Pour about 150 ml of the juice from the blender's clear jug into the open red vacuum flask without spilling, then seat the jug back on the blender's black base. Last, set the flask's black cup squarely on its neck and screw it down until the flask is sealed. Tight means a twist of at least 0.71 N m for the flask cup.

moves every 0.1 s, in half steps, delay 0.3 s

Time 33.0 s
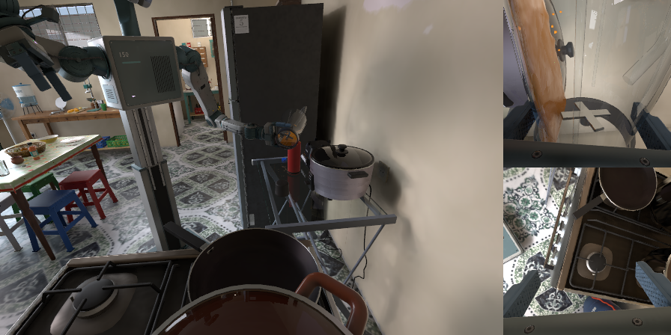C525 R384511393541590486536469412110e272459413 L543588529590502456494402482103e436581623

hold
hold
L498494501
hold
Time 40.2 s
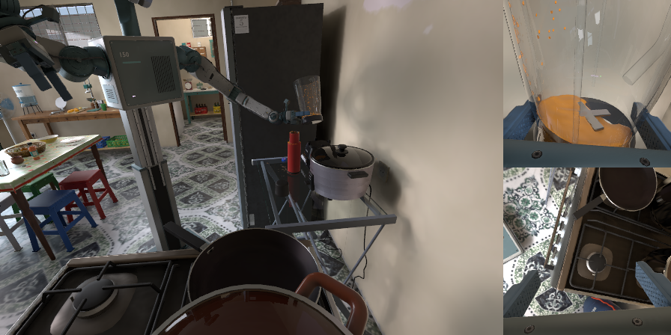C525 R384511393541590485536469412110e271459413 L579569558584484448445472421103e469547644

L561600612530480511500
L547616599526478514500
L535624586522476515500
L524620566518478514500
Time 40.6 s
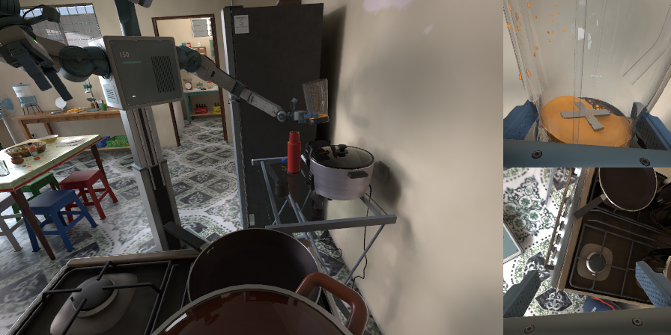C525 R384511393541590485536469412110e272459413 L593577578586494449449488415103e473542644

L515606548514480513500
L506584530509486510500
L500560516506490507500
L496534509
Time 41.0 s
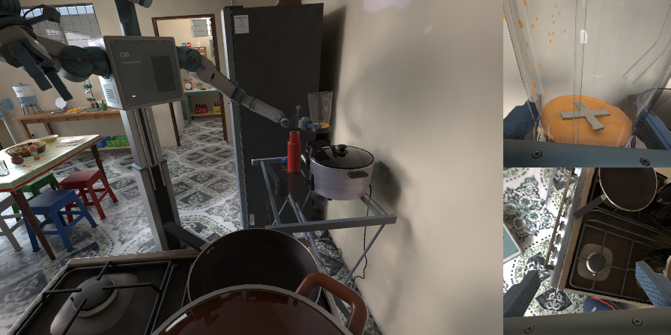C525 R384511394541590485536469412110e272459413 L600596593591507460460497408103e472551638

hold
hold
L496494499
hold
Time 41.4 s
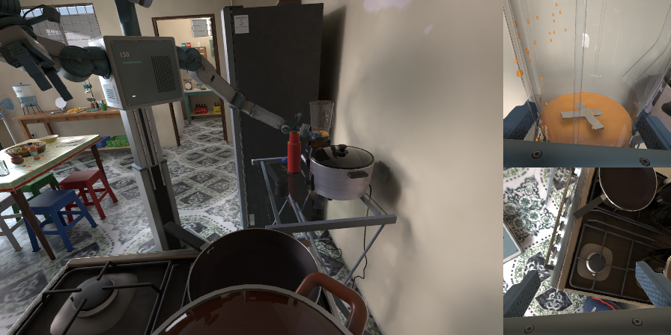C525 R385511393541590485536469412110e272459413 L602608597593513466466500406103e471558632

hold
hold
hold
L496490499
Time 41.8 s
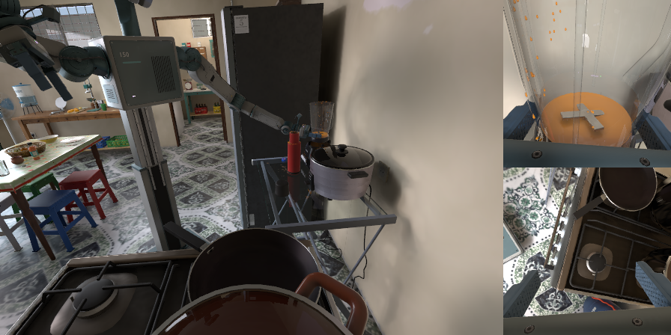C525 R384511393541590485536469412110e272459413 L602609597593513467466500406103e472559631

L493490498
hold
hold
hold
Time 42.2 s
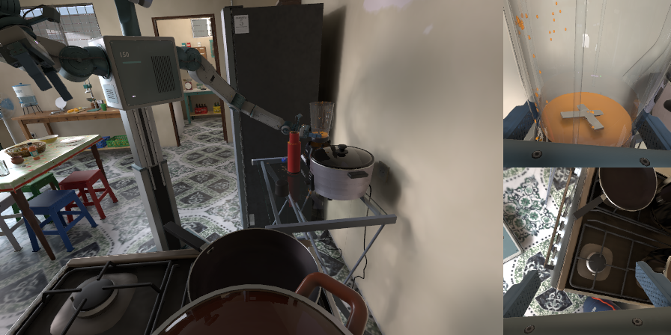C525 R384511393541590485536469412110e272459413 L602609597593513467466500406103e472559631

hold
L498498501
L498504501
L496512501497500497500
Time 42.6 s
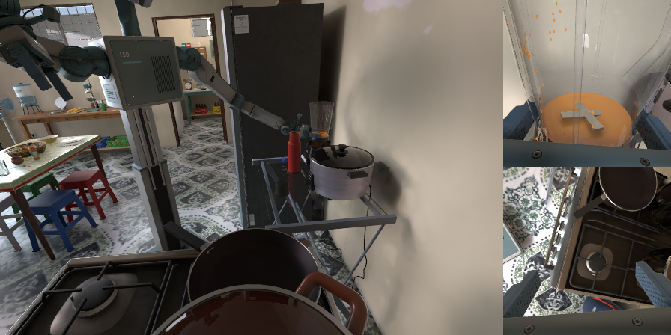C525 R384511393541590485536469412110e272459413 L601609596593513467466500406103e471559631

L496516501
L496518499
L498516499
L496512499
